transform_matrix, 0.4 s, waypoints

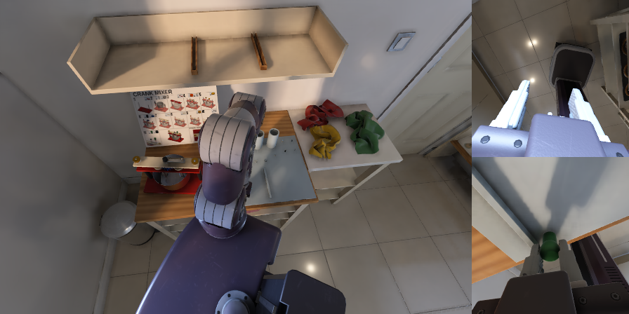R 78 -345 42, -3 20 -98, -98 -20 -1, 26. L 260 249 293, 0 0 -100, 0 -100 0, 60. Base. Head -67 58. Camera -33 -64 893, 21 -48 -85, -92 -40 0
right matrix: 0.196 -0.980 -0.027 0.078 -0.959 -0.198 0.205 -0.345 -0.206 -0.015 -0.978 0.042; gripper: 0.026
left matrix: 1.000 0.000 -0.001 0.260 0.000 -1.000 0.000 0.249 -0.001 0.000 -1.000 0.293; gripper: 0.060
base: 0.000 0.000 0.000
head: -1.161 1.013

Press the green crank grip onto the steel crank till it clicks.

right matrix: 0.198 -0.980 -0.025 0.080 -0.959 -0.198 0.203 -0.344 -0.204 -0.016 -0.979 0.064; gripper: 0.000
left matrix: 1.000 0.000 -0.002 0.260 0.000 -1.000 -0.001 0.249 -0.002 0.001 -1.000 0.293
head: -1.159 1.012
